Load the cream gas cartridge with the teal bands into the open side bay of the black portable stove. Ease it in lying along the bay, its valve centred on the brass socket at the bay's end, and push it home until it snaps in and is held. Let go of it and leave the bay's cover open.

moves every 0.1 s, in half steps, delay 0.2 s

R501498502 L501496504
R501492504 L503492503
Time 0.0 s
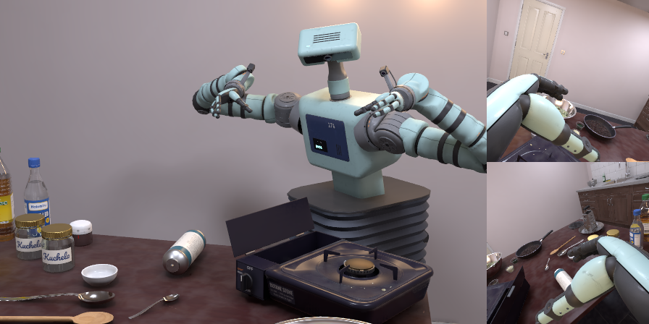C513 R490568702539547421410503457081t513490603i518589604m503590605e463573809 L568554611411536472478519596081t513510603i518411604m503411605e661589642

R504478505e506480504 L504480505e502484499
R504464505498500501500e512464508 L504464505498500501500e504466500
R506454504e514454510 L507452506e506452500
R504448505e513452506 L507448506e503448497
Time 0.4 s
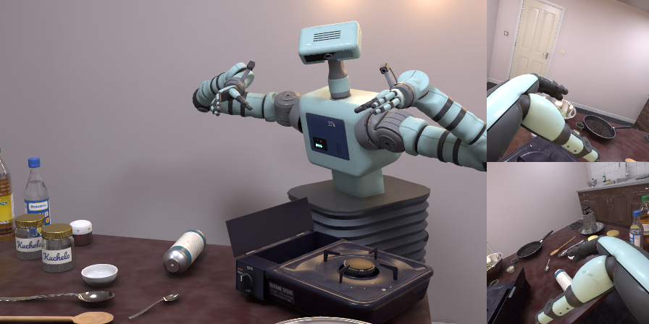C513 R490563703539547421410502457081t513490603i518589604m503590605e465569810 L568550611411536472478520596081t513510603i518411604m503411605e661585642

R501456504501500502500e513460506 L501456504501500502500e501456497
R499458503e513460506 L498458501e501456497
R500456500e514456508 L498456501e504450499
R501456502e514456508 L501454504e504450499
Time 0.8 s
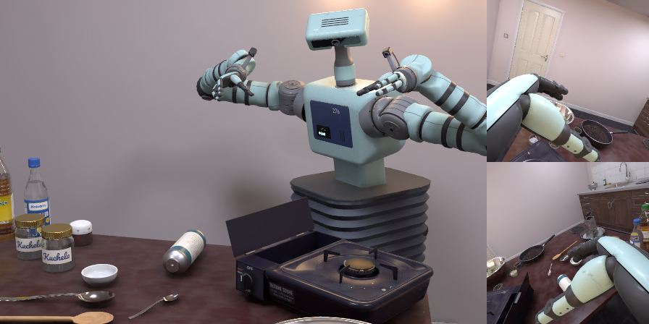C513 R491553703539547421410501457081t513490603i518589604m503590605e468559812 L569540612410535472478519596081t513510603i518411604m503411605e662575642

R501458504e514456508 L503454503e504452499
R501458504e513456506 L501456502e502452499
R499456503e512458504 L499456503e501452497
R498456501e510456505 L499454503e501452497
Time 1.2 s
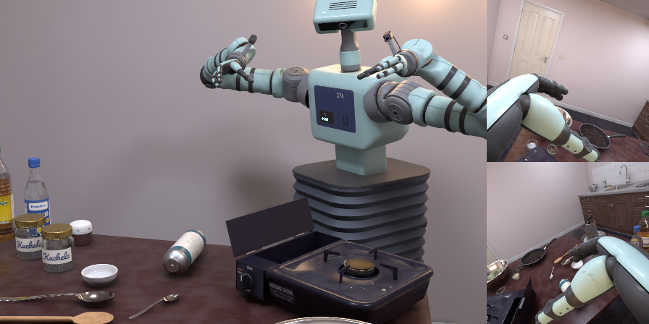C513 R491544703539547421410501457081t513490603i518589604m503590605e471548813 L569531612410535472478519596081t513510603i518411604m503411605e663564642

R498462501e510460503 L501462502e499458498
R499466503499500498500e508466503 L500466500499500498500e497466499
R499468503e508468503 L498466501e497468497
R499474503e507472502 L499472503e496474500
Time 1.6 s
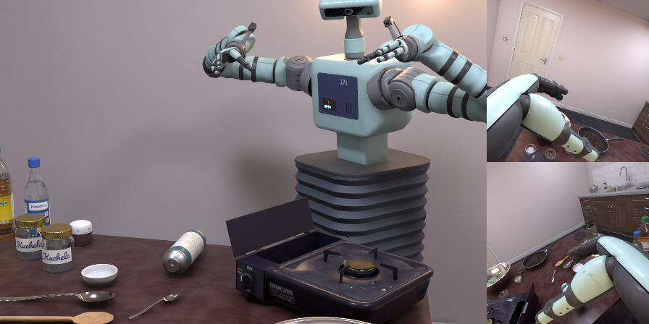C513 R491536703539547421410502457081t513490603i518589604m503590605e473540814 L568522611411535472478520596081t513510603i518411604m503411605e663555642

R498486501e505480502 L499484503e496484501
L499494503502500499500e499498498
L501498502
hold
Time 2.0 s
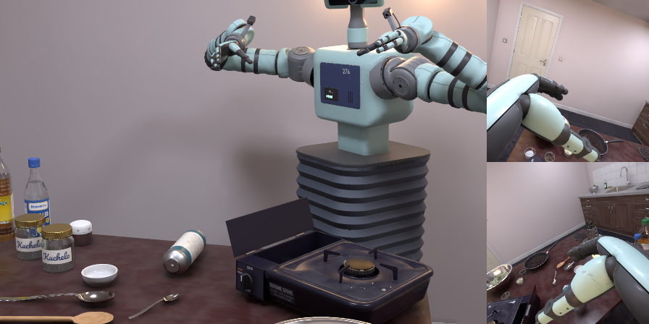C513 R490533702539547421410502457081t513490603i518589604m503590605e474535815 L568519611411536472478519596081t513510603i518411604m503411605e662552641

hold
hold
L492530495499506487500
L477566485500514472500
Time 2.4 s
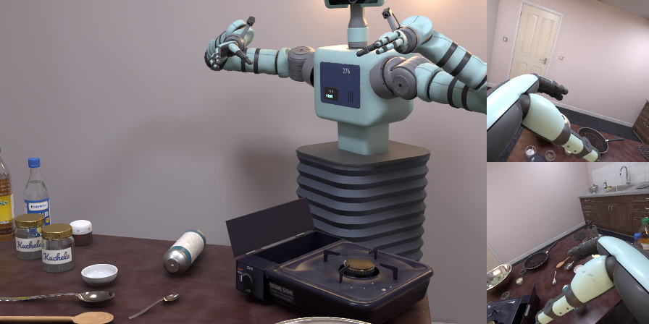C513 R490533702539547421410502457081t513490603i518589604m503590605e474535815 L567520611411537473479519596081t513510603i518411604m503411605e662552641

L466576485501518470500
L460574490501520470500
L455570500500524472500
L450566508498526473500
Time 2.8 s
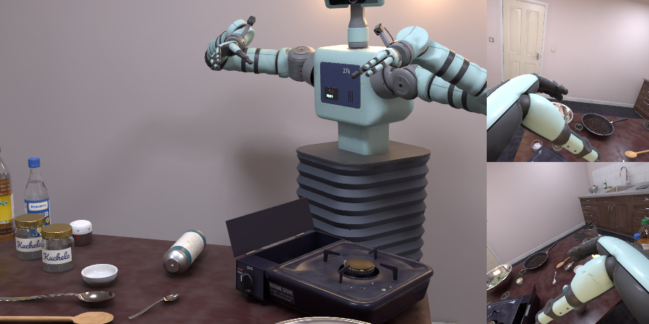C513 R490533702539547421410502457081t513490603i518589604m503590605e474535815 L561536608418555483494521598081t513510603i518411604m503411605e662552641

L448560515497526475500
L447554522496528478500
L444550528494530479500
L444546532492532479500e462434480
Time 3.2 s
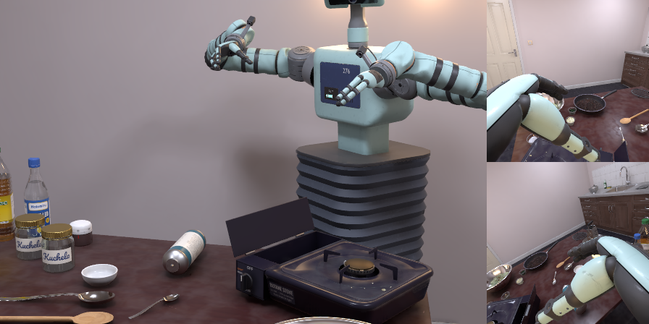C513 R490533702539547421410502457081t513490603i518589604m503590605e474535815 L549551610428569498518522596081t513510603i518411604m503411605e657546637

L443542537491532482500e457420482
L446538538492530484500e450444481
L449534541490530485500e450502474
L449530545490532485500e446550469
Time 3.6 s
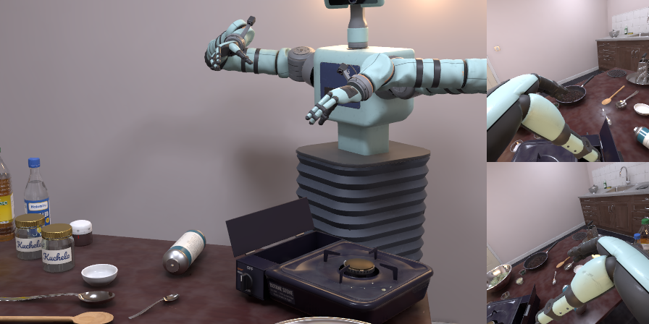C513 R490533702539547421410502457081t513490603i518589604m503590605e474535815 L536563618441580509545523586081t513510603i518411604m503411605e648532633

L446526550488534485500e440562471
L446526550487534488500
L450520553488532490500
L452518559485532489500
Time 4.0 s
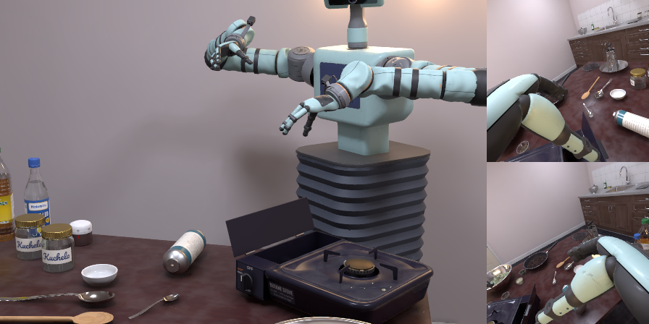C513 R490533702539547421410502457081t513490603i518589604m503590605e474535815 L526570627452586514565524572081t513510603i518411604m503411605e636544627

R501496504500500500500 L454516558483532489500
L457516555484532491500
L460516552485532493500
L458514548485532493500
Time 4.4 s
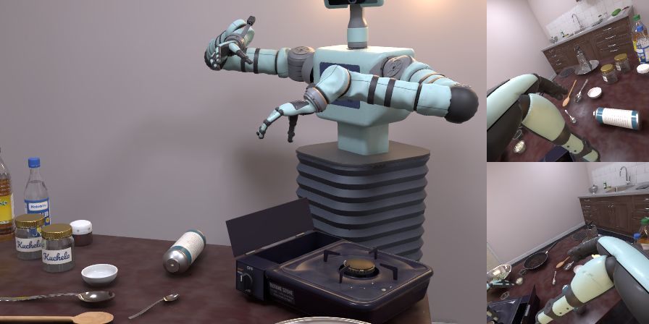C513 R490533702539547421410502457081t513490603i518589604m503590605e474535815 L515575639463592514582525552081t513510603i518411604m503411605e622552624

L455518539485530493500
L447524531483528494500
L434534517481522494500
R501498504 L420546505480516493500
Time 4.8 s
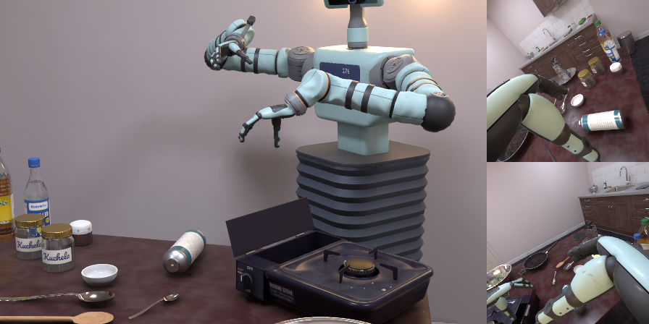C513 R490533702539547421410502457081t513490603i518589604m503590605e474535815 L505580647472595510593525528081t513510603i518411604m503411605e608557625

L417556495477514491500
L420560492476514492500
L427560494474516493500
L434560500471516492500
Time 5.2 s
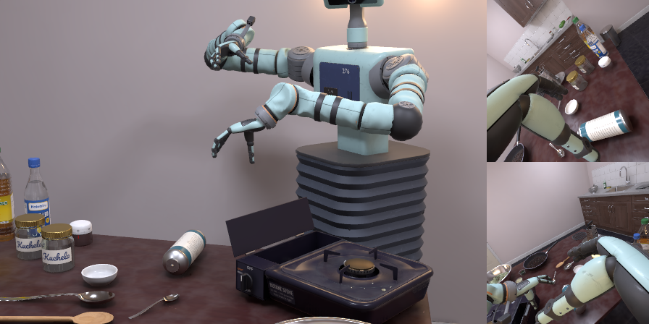C513 R490533703539547421410502457081t513490603i518589604m503590605e474535815 L487593646479598498597521512081t513510603i518411604m503410605e590563630

L441558503470518490500
L449554507470518490500
L456548508470518490500
L460544509470518490500
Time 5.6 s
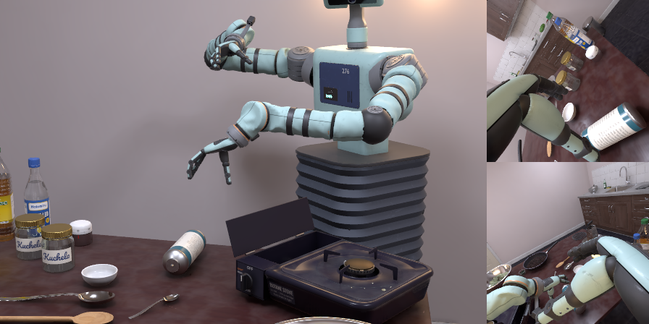C513 R490533703539547421410502457081t513490603i518589604m503590605e474535815 L472608646487596477599512492081t513510603i518411604m503410605e574566638

L464540507470518490500
L471534507473518491500
L486518503483510496500
hold
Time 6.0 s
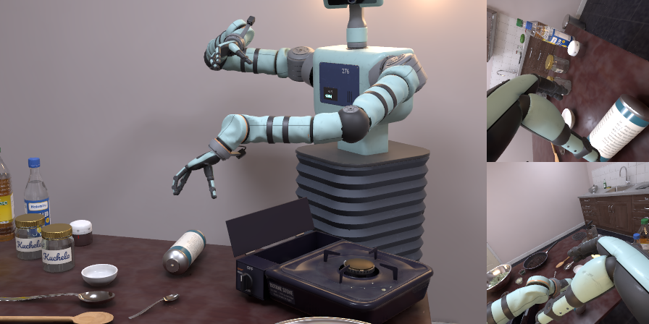C513 R490533703539547421410502457081t513490603i518589604m503590605e474535815 L465616647490592461598501478081t513510603i518411604m503410605e564566646

L504498499500500500500
hold
L503496501500500500500
R502498499 L503498501
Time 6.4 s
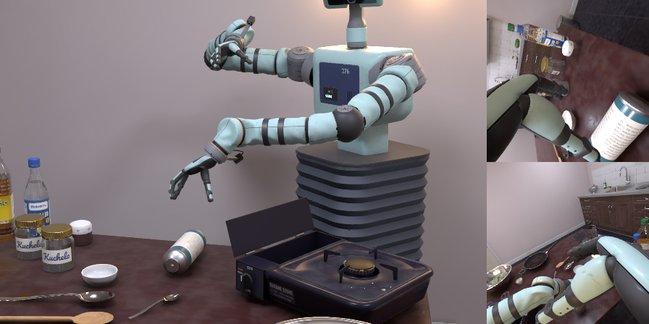C513 R490533703539547421410502457081t513490603i518589604m503590605e474535815 L464616647490591459597500477081t513510603i518411604m503410605e563567647

R502510499e496514495 L503512501e498530507
R502526499502500499500e494528496 L503528501e502562510
R500534500e492538495 L502536499e501576508
R502528499e492534497 L501528497e500570506
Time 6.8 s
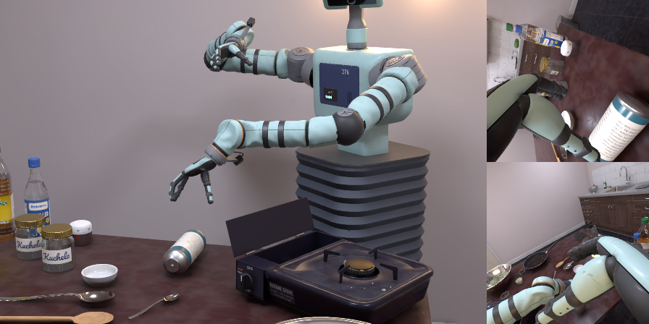C513 R490537703539547421410503457081t513490603i518589604m503590605e473538815 L464621647491591459597500477081t513510603i518411604m503410605e563573648

R504514500498500501500e495520498 L502512499e499552509
R507498502 L503496501e500526511
hold
hold
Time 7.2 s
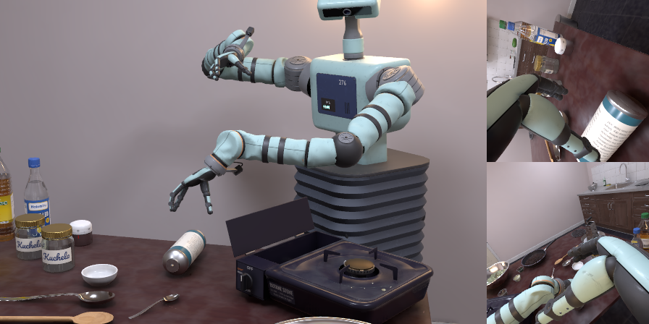C513 R490540702539547421410503457081t513490603i518589604m503590605e472542814 L464624647490591459597500477081t513510603i518411604m503410605e564585649

R503498501
hold
L498514490t500497501i500502501m500501500
L494544474500498500500t500491503i500506502m500503501
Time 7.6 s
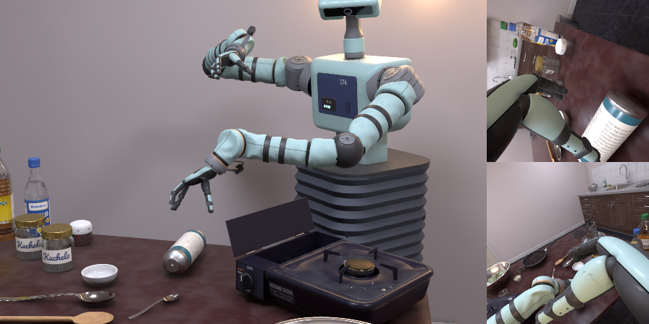C513 R490540703539547421410503457081t513490603i518589604m503590605e472542815 L464624647490591459597500477081t513510603i518411604m503410605e564584649

L492560467t500496501i500502501m500502500
L492562467t500501500i500499500
L495556470499498503500
L497548475t500503499
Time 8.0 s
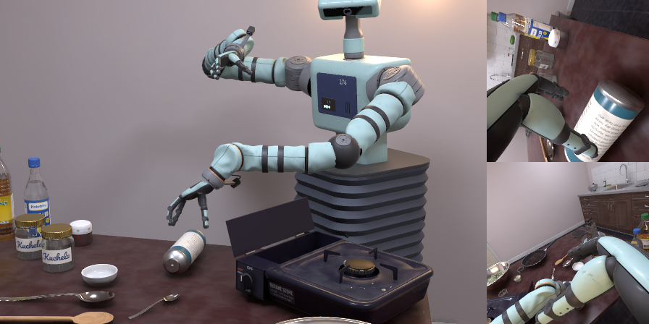C513 R490540703539547421410503457081t513490603i518589604m503590605e472542815 L462636640491591459597499478080t513506605i518414605m503413605e561586653

L497542482500500500500
L498534484
L500520489
L503506497
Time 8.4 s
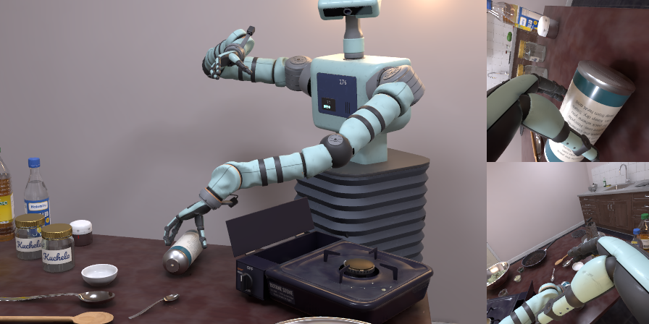C513 R490540703539547421410503457081t513490603i518589604m503590605e472542815 L461647635491591459598500478081t513509604i518412605m503413605e557586658

hold
hold
hold
hold
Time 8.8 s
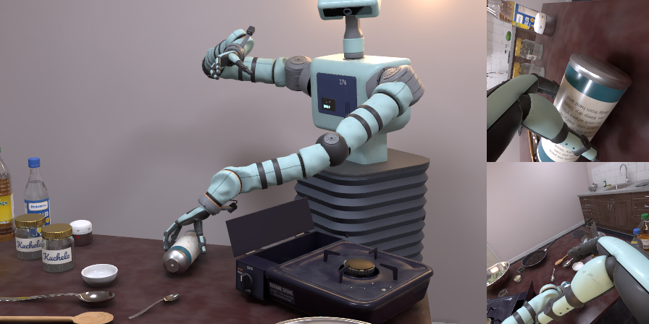C513 R490540703539547421410503457081t513490603i518589604m503590605e472542815 L461648635491591459598500478081t513508604i518412605m503413605e556586659

hold
L505494502
L507492502
hold
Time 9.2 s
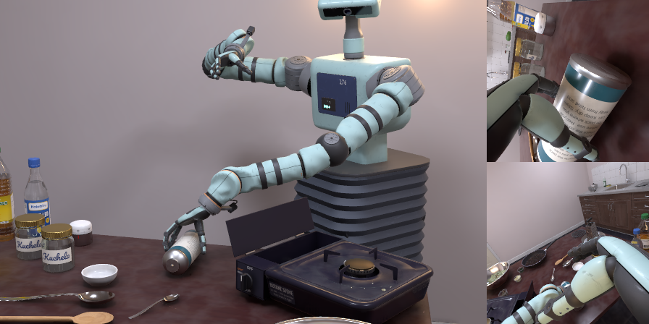C513 R490540703539547421410503457081t513490603i518589604m503590605e472542815 L461648635491591459598500478081t513508604i518412605m503413605e557586658

L505496502
hold
Lt500498501i500502501m500501500
Lt500492501i500506501m500505500
Li500505501
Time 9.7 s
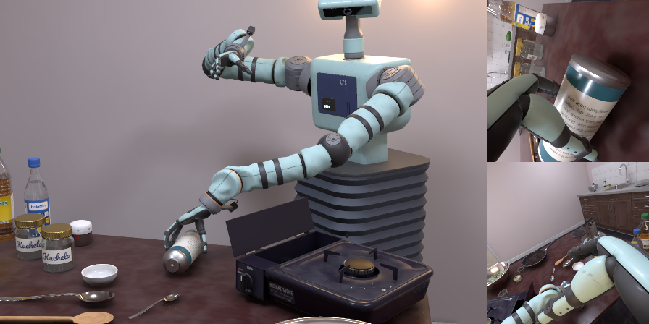C513 R490540703539547421410503457081t513490603i518589604m503590605e472542815 L461647635491591459598500478081t513508604i518413605m503413605e557586658

Lt500495500i500502500m500505500
Lt500497499i500494498m500505500
L503496501t500502500m500505500
Lm500505500
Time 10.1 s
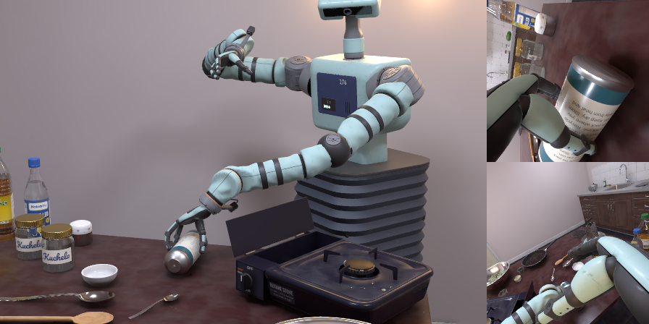C513 R490540703539547421410503457081t513490603i518589604m503590605e472542815 L462647635491591459598500478069t513501604i518420607m504419605e557586658

Lm500505500
Lm500505500
Lm500505500
Lm500505500
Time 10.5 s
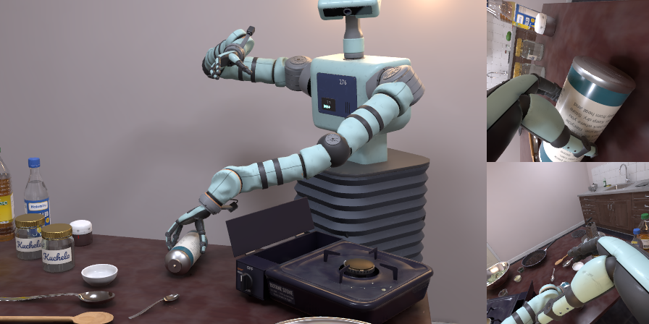C513 R490540703539547421410503457081t513490603i518589604m503590605e472542815 L461647635491591459598500478071t513504605i518417606m504425605e557586658

Lt500498500i500497499m500501500
Lt500483501i500507501m500505499
Lt501469500i500516503m500509499
Lt502463498i500520502m500513498
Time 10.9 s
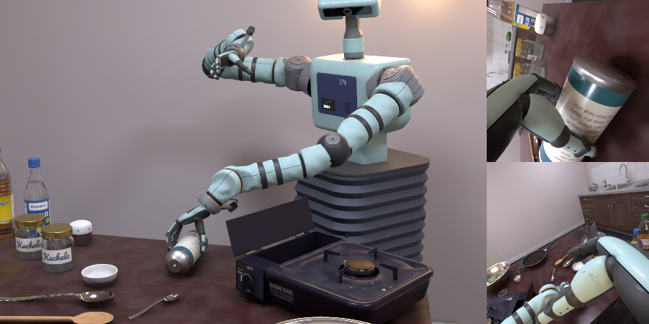C513 R490540703539547421410503457081t513490603i518589604m503590605e472542815 L461647635491591459598500478064t513501605i517422607m504426605e557586658

Lt502465497m500515497
Lt502464496m500516497
Lm500515497
hold
hold
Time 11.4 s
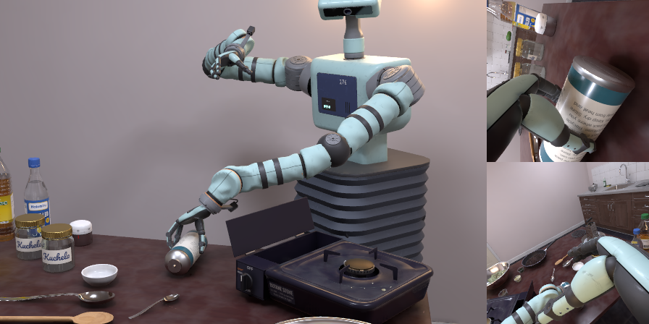C513 R490540703539547421410503457081t513490603i518589604m503590605e472542815 L461647635491591459598500478061t513500605i517425608m503427605e557586658

L504482500
L504460500
L507436502
L513420499500502500500
L519410499500506500500
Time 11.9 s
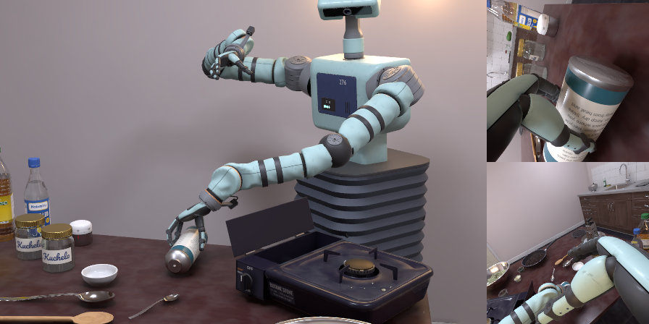C513 R490540703539547421410503457081t513490603i518589604m503590605e472542815 L461642635491591459598500478061t514500605i518425608m503428605e560585654

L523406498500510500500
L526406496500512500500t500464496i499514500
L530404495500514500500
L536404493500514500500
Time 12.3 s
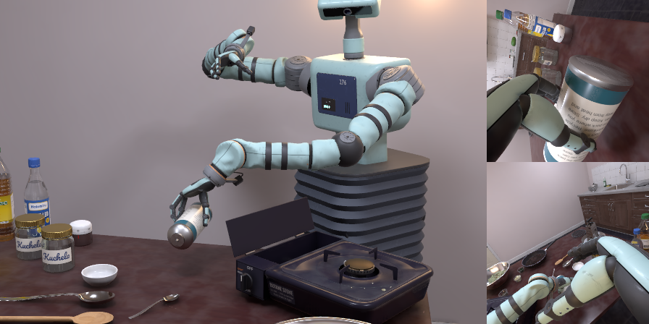C513 R490540703539547421410503457081t513490603i518589604m503590605e472542815 L466621634488591459596500472061t514500605i518425608m503428605e566581645

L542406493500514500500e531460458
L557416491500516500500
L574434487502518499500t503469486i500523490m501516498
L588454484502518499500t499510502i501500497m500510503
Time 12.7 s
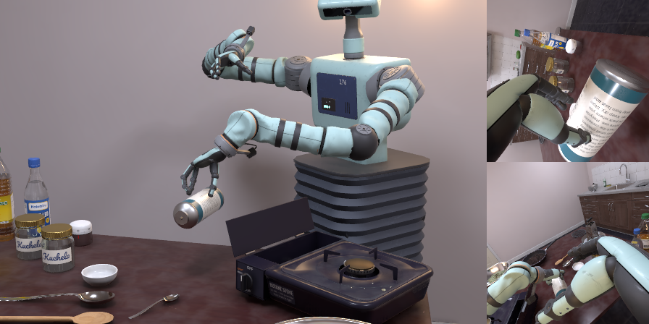C513 R490540703539547421410503457081t513490603i518589604m503590605e472542815 L473604633484590460593500463020t513472604i517439609m503440603e575574635

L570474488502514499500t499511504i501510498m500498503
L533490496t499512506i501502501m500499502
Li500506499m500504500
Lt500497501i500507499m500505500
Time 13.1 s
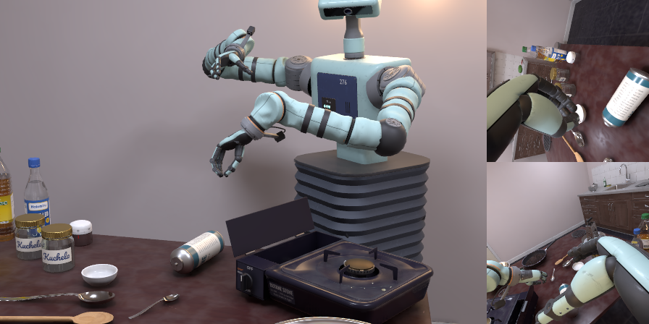C513 R490540702539547421410503457081t513490603i518589604m503590605e472542815 L488596631479590463588501453010t513471603i518450607m504447605e587572629

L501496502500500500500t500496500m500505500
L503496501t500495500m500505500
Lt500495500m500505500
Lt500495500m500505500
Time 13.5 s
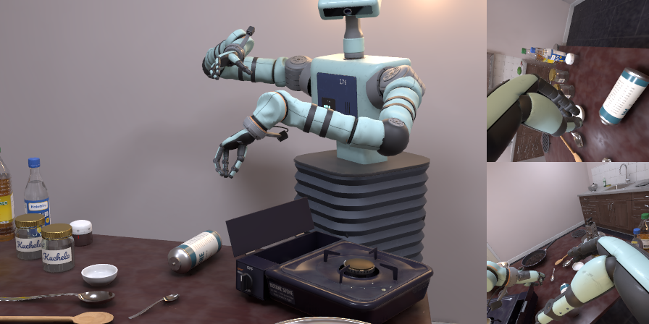C513 R490540703539547421410503457081t513490603i518589604m503590605e472542815 L488596631480591463588500453000t513468605i518457606m504453605e587572629

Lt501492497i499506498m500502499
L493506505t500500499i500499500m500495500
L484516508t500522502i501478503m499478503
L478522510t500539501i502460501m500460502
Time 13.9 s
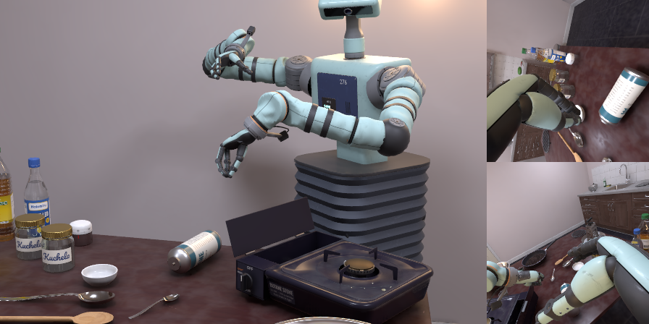C513 R490540702539547421410503457081t513490603i518589604m503590605e472542815 L488596631480591463588501453000t513465605i517458606m504457605e587572629

L478524510t500541498i500458498m500461499
L478524510
L478524509i499486497
L478524509
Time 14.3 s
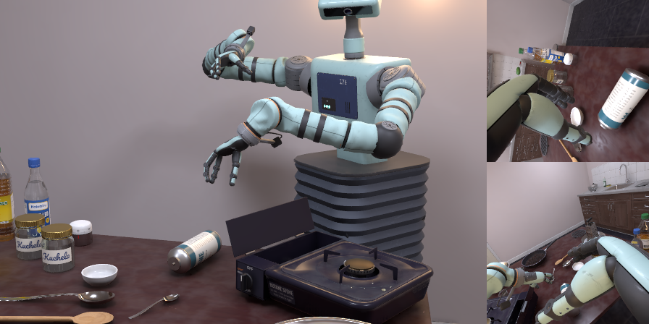C513 R490540703539547421410503457081t513490603i518589604m503590605e472542815 L483602632480591463588500453071t512503605i518421607m503417607e582575632

L478522510
L478522510i500498499
L476524511498498501500
L476524511
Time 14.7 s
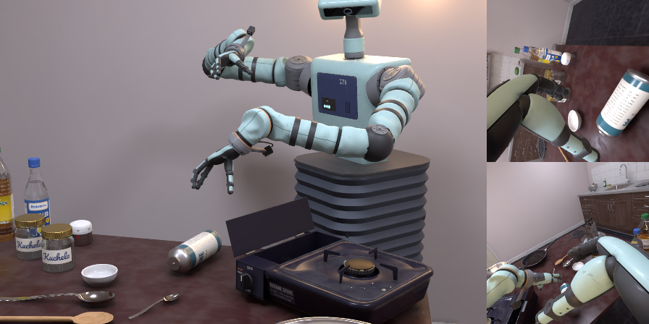C513 R490540703539547421410503457081t513490603i518589604m503590605e472542815 L477608634480591463588500453081t512511603i518412604m503411605e577577636

L478522510
L478522509
L476524511
L478524510
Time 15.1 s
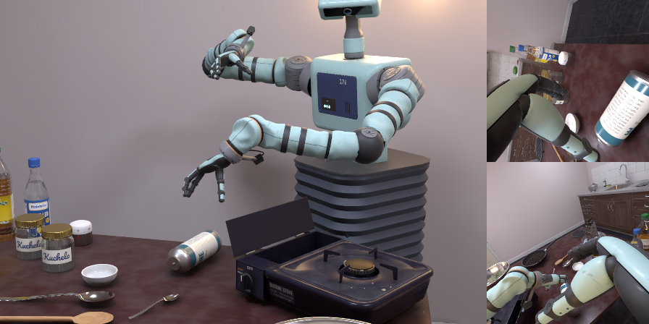C513 R490540703539547421410503457081t513490603i518589604m503590605e472542815 L472614636480591462588500453081t512511603i518411604m503411605e572579640

L478524509
L478524510
L476524511
L476524509500498500500
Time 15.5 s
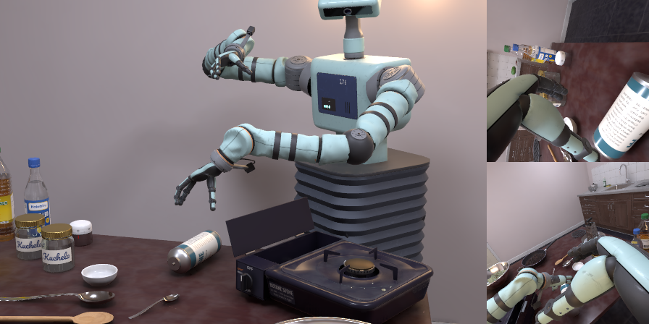C513 R490540703539547421410503457081t513490603i518589604m503590605e472542815 L466620638480591462588500453081t512511603i518411604m503411605e567581644

L478524509
L478524510
L478524510
L480526510
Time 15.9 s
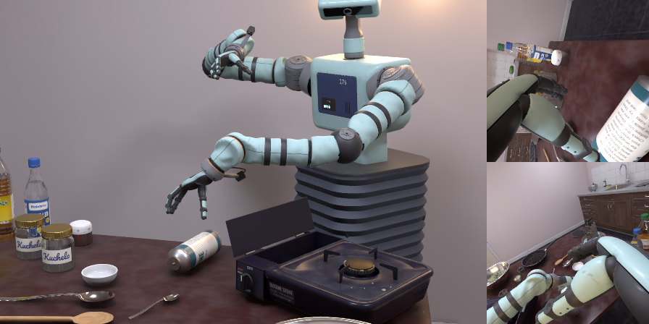C513 R490540703539547421410503457081t513490603i518589604m503590605e472542815 L460627640481591463589500454081t512511603i518411604m503411605e560581650

L482526509
L486526508
L493528505
L499524503
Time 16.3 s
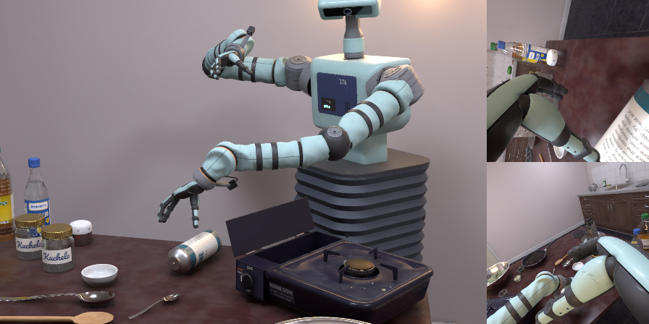C513 R490540703539547421410503457081t513490603i518589604m503590605e472542815 L455633641481591463589500454081t512511603i518411604m503411605e554580657

L503518501
L505512502
L506508500
L511504496
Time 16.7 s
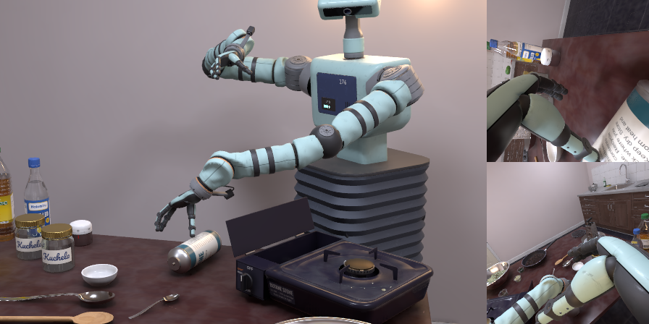C513 R490540703539547421410503457081t513490603i518589604m503590605e472542815 L454639642481591462589500454081t512512603i518411604m503411605e552581661

L519502493t502497501
L524502489
L525502486t504496502
L525502488t504495502
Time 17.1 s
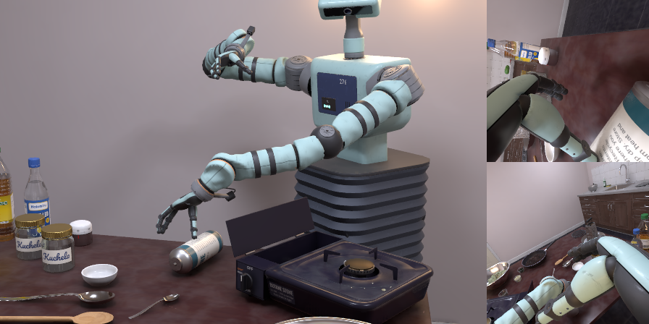C513 R490540703539547421410503457081t513490603i518589604m503590605e472542815 L456639641481590462589499454081t510513602i518411604m503411605e555582658

L524502491t504494502
L520500490t505495502
L513496495
L507490497t505496502
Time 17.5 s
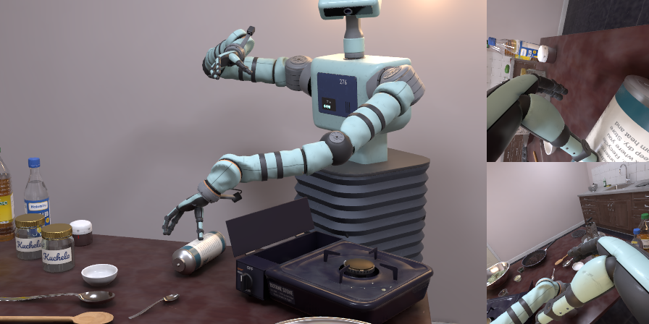C513 R490540703539547421410503457081t513490603i518589604m503590605e472542815 L461639639481590462589499454081t510511603i518411604m503411605e559585654

L506480500t505496501
L517472511497500493500
L530468523490500480500t500501500
L539468530485500472500t497503499
